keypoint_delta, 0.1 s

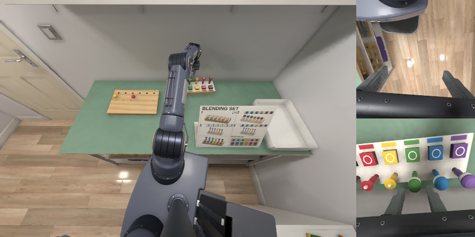R 98 651 782, 0 99 14, -100 1 -5, 43. L -351 479 -191, 0 100 0, -26 0 -97, 110. Base. Head -75 60. Camera 1588, 0 87 50, 100 0 0

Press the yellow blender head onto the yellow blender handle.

R474469493498501503498500500 L500500500500500500500500500
